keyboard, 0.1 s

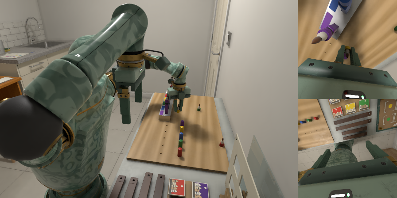R -45 249 464, 0 100 0, -20 0 -98, 110. L 154 500 913, 1 100 -1, 98 -1 19, 18. Base. Camera 590, 0 43 90, 100 1 0

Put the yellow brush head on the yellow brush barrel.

L> d3 r14 w10 q4 x5
